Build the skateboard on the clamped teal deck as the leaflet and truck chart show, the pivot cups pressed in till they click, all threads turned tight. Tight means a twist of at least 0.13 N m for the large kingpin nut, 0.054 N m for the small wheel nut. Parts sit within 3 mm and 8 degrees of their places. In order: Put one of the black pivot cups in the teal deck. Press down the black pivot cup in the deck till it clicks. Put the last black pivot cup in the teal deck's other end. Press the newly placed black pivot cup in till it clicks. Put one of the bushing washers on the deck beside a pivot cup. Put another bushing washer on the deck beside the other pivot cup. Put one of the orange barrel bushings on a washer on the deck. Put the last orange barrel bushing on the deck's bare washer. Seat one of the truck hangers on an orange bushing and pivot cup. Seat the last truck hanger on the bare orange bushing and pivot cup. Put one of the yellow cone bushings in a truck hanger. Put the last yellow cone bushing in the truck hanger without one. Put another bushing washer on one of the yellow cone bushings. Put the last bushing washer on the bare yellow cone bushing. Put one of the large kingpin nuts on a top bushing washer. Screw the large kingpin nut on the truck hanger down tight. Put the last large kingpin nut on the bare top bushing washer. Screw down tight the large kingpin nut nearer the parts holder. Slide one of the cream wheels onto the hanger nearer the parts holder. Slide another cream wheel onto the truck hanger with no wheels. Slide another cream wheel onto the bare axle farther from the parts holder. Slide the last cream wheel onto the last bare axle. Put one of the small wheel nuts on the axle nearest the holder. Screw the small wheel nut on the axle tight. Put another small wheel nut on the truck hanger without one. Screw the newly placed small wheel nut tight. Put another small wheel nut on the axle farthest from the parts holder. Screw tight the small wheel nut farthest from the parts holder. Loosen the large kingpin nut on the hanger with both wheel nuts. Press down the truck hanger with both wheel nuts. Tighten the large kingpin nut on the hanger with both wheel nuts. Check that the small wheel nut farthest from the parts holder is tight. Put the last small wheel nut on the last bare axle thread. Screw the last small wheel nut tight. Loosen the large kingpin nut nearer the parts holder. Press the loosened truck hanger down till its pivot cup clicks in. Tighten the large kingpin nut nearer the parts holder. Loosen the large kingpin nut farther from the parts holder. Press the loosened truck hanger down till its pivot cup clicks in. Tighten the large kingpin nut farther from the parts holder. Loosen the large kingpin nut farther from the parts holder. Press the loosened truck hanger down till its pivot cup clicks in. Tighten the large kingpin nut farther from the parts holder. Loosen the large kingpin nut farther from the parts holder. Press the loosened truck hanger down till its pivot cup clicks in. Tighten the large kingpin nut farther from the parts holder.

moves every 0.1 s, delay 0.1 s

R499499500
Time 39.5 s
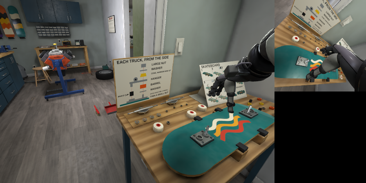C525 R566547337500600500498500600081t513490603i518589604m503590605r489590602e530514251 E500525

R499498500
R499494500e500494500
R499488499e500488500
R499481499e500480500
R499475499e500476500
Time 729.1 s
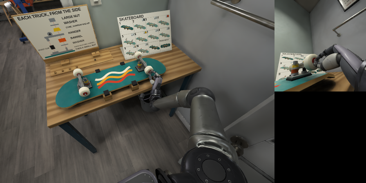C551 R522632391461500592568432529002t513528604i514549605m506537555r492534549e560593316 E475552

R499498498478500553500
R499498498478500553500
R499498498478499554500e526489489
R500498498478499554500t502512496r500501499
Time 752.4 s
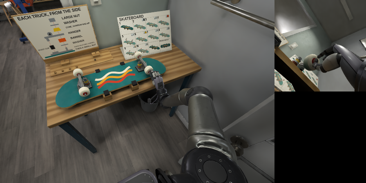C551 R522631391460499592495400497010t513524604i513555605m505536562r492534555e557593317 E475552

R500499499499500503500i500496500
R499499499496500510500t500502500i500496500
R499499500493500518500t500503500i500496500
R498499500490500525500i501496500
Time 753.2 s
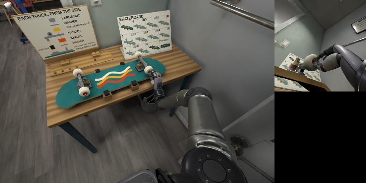C551 R522631392461499592527404511005t512525604i513549606m505536562r492534555e557594317 E475552

Rm500500497
Rt504519493i502482492m500500497r500500498
Rr500500498
Rt505518493m500500497r500500498
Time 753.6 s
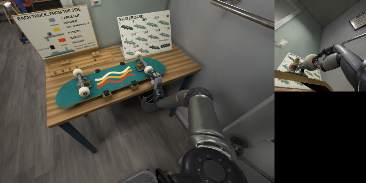C551 R522632391461500592531406513001t512528604i518547605m506537559r492534552e557594317 E475552

Rt506519493r500500498
hold
Rt507519493m500500498r500500498
R500499499499500502500
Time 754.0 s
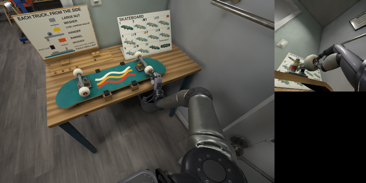C551 R522631391461499592531406513002t510528604i514547605m506537556r492534550e557593317 E475552

R500499499499500504500
R500499499498500505500t508520493m500501498r500501499
R500500499498500505500
hold
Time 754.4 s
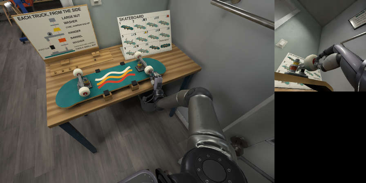C551 R522631391461499592534407514002t510527604i514547605m506537554r492534548e558594317 E475552

R500499499499500502500
Rt509519493i503483493r499501499
hold
hold
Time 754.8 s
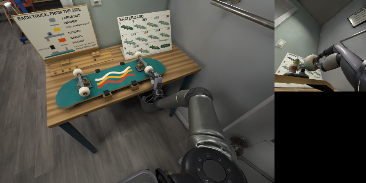C551 R522631391461499592536408515003t510527604i513547605m506538553r492535548e558593317 E475552

R500499499502500496500t504510497i501491497
R500499498504500491500t499500500i500500499r501499501
R500499498505500488500t499498500i500501500
R500499498506500487500t500497500i500502500
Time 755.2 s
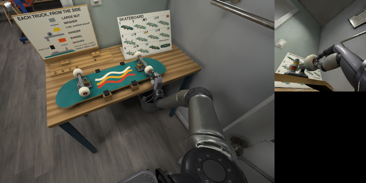C551 R522631391461499592533406513004t511527604i513548605m506538553r491536547e558593317 E475552

R500499498506500487500t500497500i499503500
R500499498505500488500t501494500i499508500m500500502r500500502
R500499498503500492500t501496500m500500503r500499504
Rt502498500m500499504r500499505
